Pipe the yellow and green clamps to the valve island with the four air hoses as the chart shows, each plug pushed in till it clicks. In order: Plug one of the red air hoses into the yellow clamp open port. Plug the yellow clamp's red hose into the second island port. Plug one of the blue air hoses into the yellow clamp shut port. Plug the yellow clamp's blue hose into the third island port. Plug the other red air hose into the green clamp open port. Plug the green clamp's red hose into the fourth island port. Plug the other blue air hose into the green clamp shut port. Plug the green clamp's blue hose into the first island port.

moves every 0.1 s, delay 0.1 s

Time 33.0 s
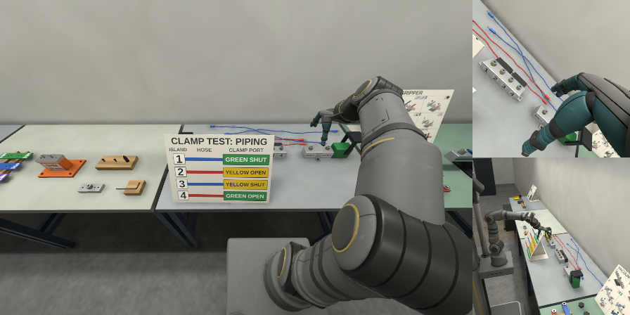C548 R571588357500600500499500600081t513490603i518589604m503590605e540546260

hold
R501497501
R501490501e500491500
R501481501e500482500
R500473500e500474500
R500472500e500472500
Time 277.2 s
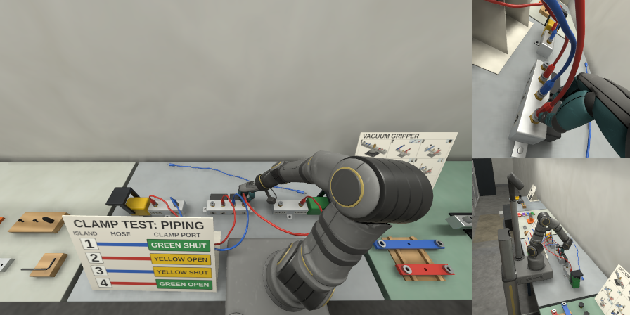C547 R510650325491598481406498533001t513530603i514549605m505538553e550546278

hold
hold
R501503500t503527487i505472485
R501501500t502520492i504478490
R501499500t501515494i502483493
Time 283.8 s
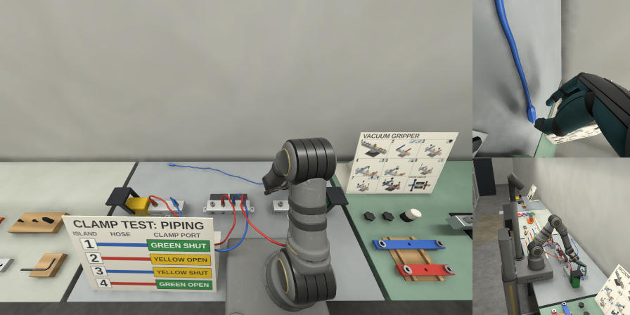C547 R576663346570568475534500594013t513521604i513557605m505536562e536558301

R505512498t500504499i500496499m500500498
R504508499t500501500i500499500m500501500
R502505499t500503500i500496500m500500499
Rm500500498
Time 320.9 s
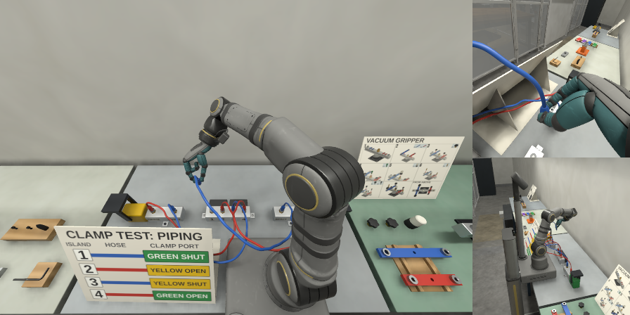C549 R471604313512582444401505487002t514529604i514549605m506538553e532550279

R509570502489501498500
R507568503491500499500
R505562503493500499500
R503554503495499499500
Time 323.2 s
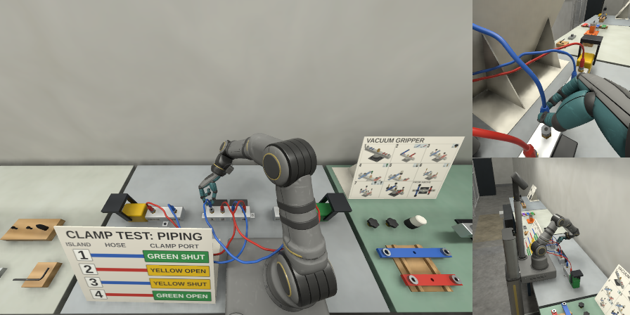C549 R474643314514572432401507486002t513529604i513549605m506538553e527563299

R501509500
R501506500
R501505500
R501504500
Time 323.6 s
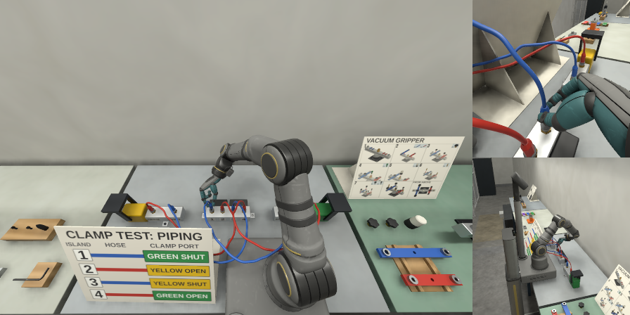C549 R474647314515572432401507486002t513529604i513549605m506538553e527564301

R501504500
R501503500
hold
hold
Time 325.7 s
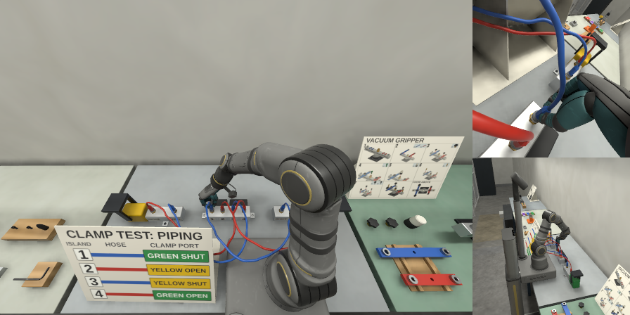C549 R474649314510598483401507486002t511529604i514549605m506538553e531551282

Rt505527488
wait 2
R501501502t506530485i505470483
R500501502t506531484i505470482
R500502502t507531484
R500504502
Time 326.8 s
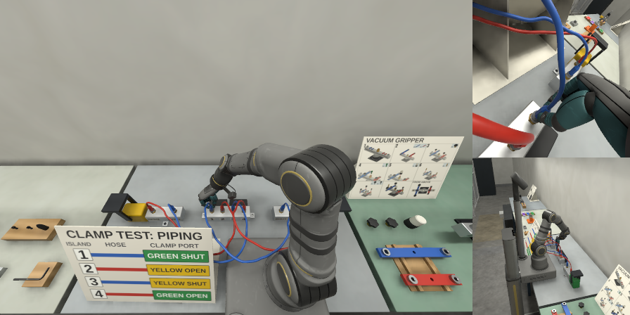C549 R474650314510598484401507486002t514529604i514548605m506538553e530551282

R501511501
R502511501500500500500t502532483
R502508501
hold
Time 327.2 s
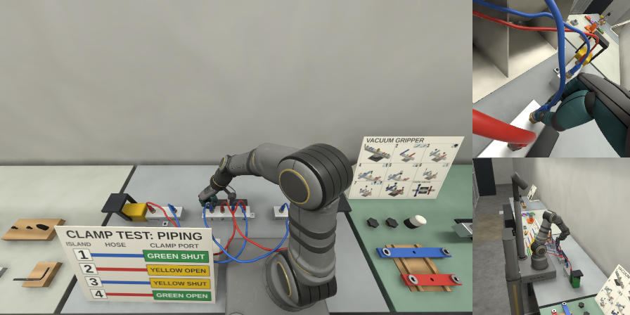C549 R474651314509598484401507486002t516529604i514548605m506538553e530551283

hold
hold
R502504500t500529486i505473485
R501501500t499522490i504479490
R501498500t499518493i503483493
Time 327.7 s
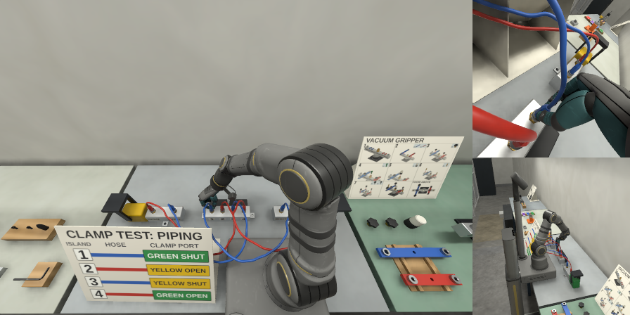C549 R474651314509598484401507486002t516529604i514549605m506538553e530551283

R501495501t498515495i502486495
Rt498513496i501488496
Rt499509497i500491497
Rt501503499i502496499
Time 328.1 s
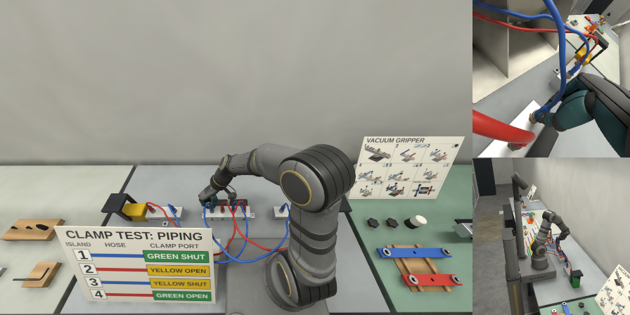C549 R474651314510598484401507486003t514528605i513550606m506538553e531551282

Rt502499500i502500500
Rt501499500i501500500
Rt501498500i501501500
R501499500t501498499i501501499
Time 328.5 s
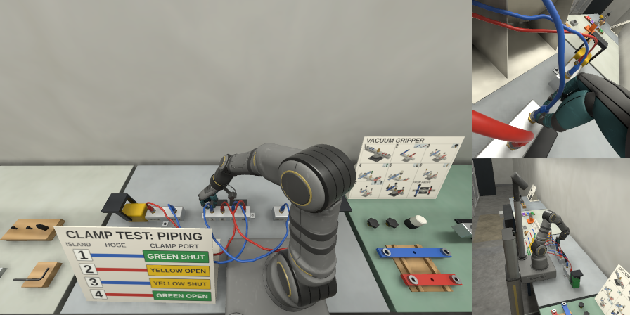C549 R474650314510598484401507486005t515527605i515552606m506538553e531551282

Rt500496499i501503499
Rt500497500
Ri500502500m500500501
R500496503t498499500i498501500m500499505
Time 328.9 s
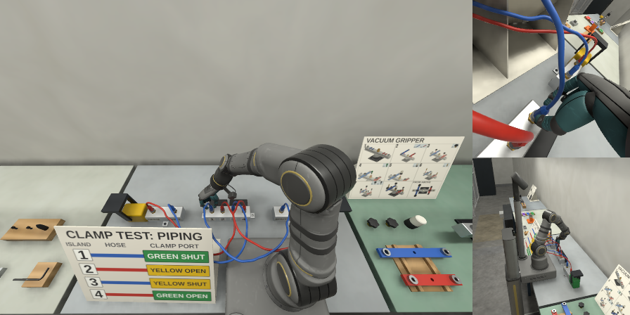C549 R474650314510598484401507486010t516523604i516554605m506538553e531551281

R500492507t498500500
R499487512i498500500m500500505
R499484515t498497500i498504500m499500505
R499482516m499500504
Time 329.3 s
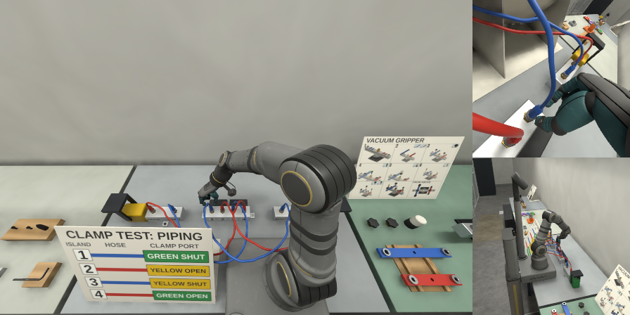C549 R474647316510598484401507486011t514523604i514555605m506537558e531551281

R499483515t499497500m500500502
R500488511m500500502
R500494506
hold
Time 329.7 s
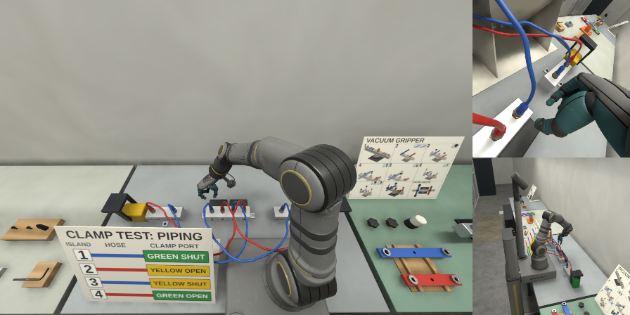C549 R473642321510598484401507486015t513520604i513559605m505537562e531551282

hold
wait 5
R501490501t500496500i500504500
R501479503t500497500i500503500
R501464503t500493500i500506500
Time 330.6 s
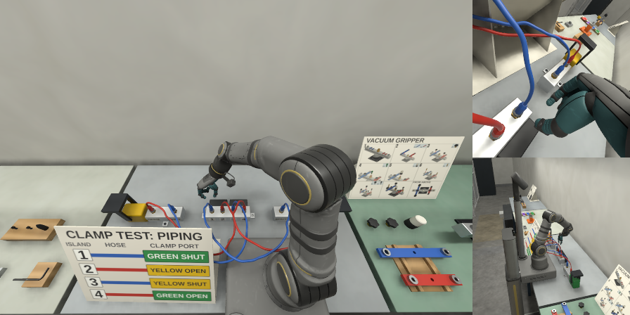C549 R473642321510598484401507486017t513519604i513560605m505537563e531551281

R502453503t500497500i500502500
R503442502t500493500i500507500
R504437501t500498500i500502500
R504439499t500493500i500507500
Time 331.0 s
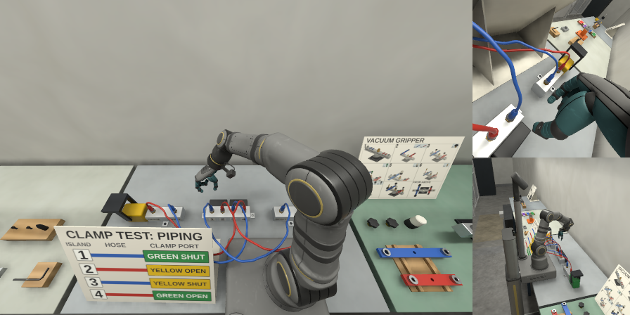C549 R473628322510598484401507486025t513513604i513565605m505537563e533549275

R504446498t500498500i500502500
R503458498t500493500i500507500
R503469498t500493500i500507500
R502482499
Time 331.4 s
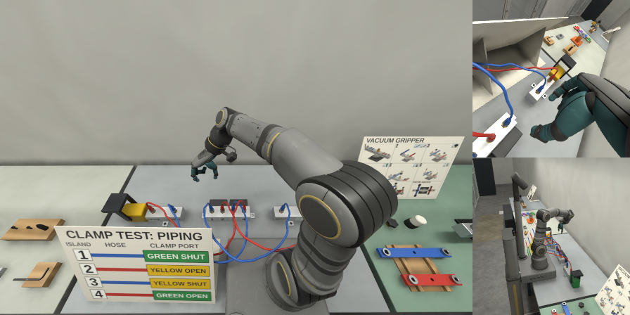C549 R474610321510598484401507486033t512508604i513570605m505537563e534547269

R501491500
hold
hold
hold
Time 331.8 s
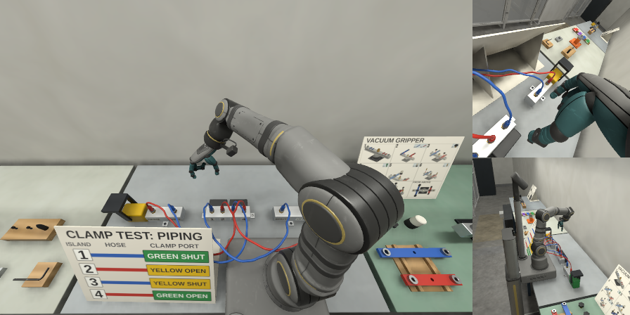C549 R474605321510598484401507486042t512502604i513576605m505537563e534547268

B495500500
B483500500
B468500500
B457500500
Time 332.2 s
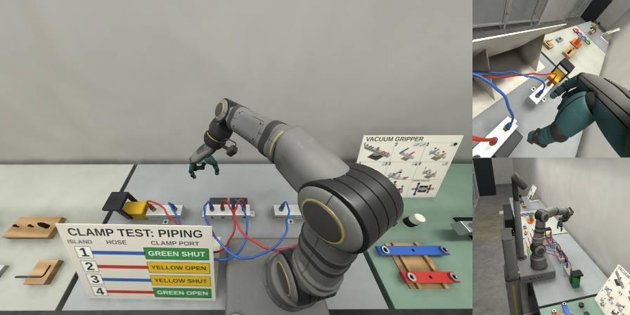C549 R474605319510598483401507486042t512502604i513576605m505537563e534547267

B457500501
B468500501
hold
hold
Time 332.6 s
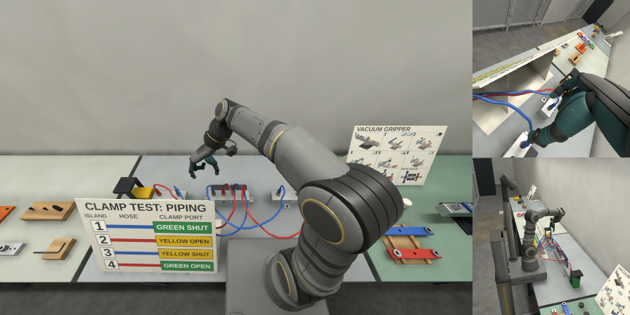C549 R474605324509598484401507487042t512502604i513576605m505537563e533547273

hold
hold
hold
hold
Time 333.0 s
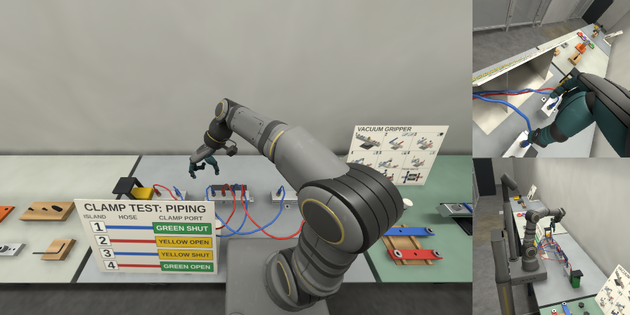C549 R474606324509598484401507487042t512502604i513576605m505537563e533547271

hold
hold
hold
hold
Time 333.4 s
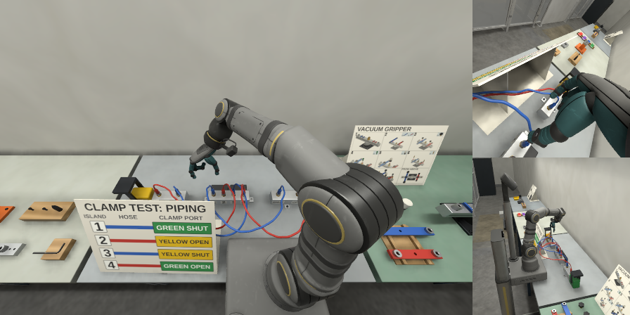C549 R474606324509598484401507487042t512502604i513576605m505537563e533547271

hold
hold
hold
hold
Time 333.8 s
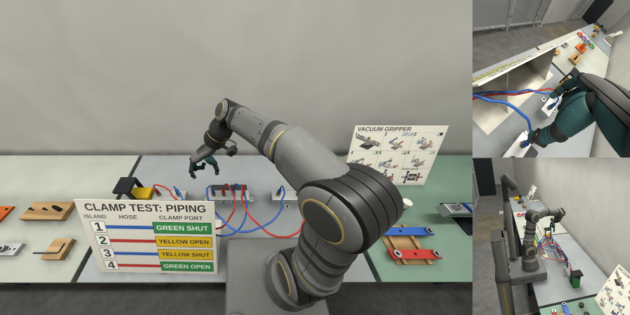C549 R474606324509598484401507487042t512502604i513576605m505537563e533547271

hold
hold
hold
hold
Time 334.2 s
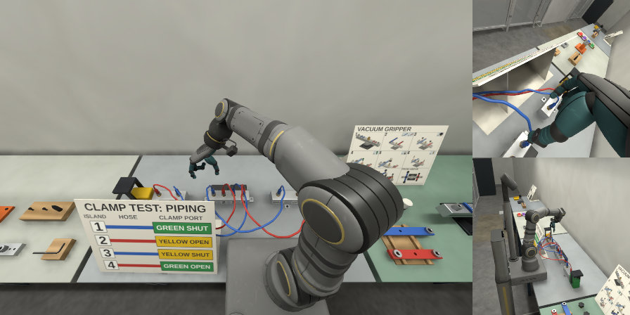C549 R474606324509598484401507487042t512502604i513576605m505537563e533547271

done
